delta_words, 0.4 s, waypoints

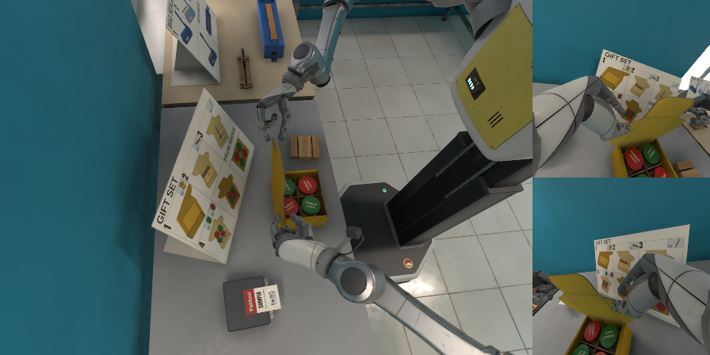R 57 712 500, 9 57 -81, -99 -1 -12, 9, tips 16 33 134, 17 68 135, 7 47 81, -11 44 71. L 83 712 257, -9 58 81, 99 0 11, 9, tips 16 -33 134, 16 -69 136, 7 -47 80, -11 -43 71. Base. Camera 1734, 4 89 46, 100 -5 0

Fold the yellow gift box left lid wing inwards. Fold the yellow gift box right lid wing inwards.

R right 1 down 11 near 3 tipaway 0t500500500i499501500m499500500r500500500 L down 28 away 11 tipaway 1 close 1t500500500i500500500m500500499r500500499 B500500500
